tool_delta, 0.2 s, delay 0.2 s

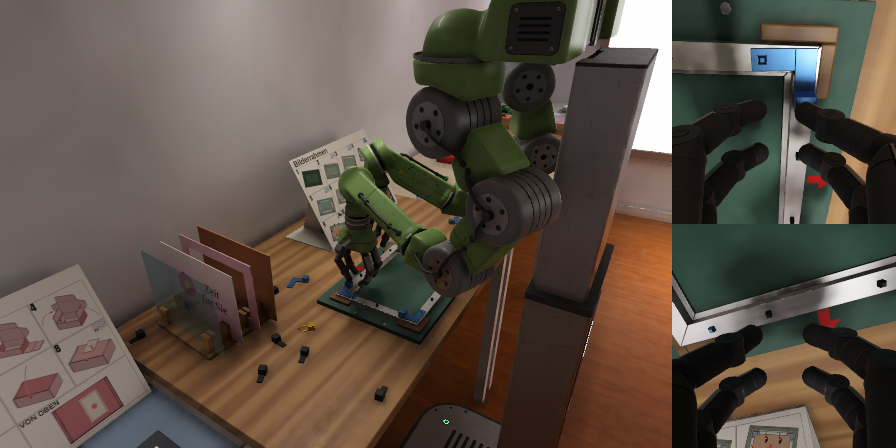R 80 590 1070, -5 100 7, -76 0 -64, 28, tips 18 -23 147, 18 21 147, -18 22 147, -18 -22 146. L 35 613 942, 0 100 6, -82 -3 56, 19, tips 18 15 145, 18 -20 147, -18 -19 147, -18 20 147. Base. Camera 668, -2 44 90, 100 3 0

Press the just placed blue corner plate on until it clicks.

R486464499503499525502t500499500i500501500m500501500r500499500 L498504473500499500514t500510504i500501500m500500500r500500500 B500500500
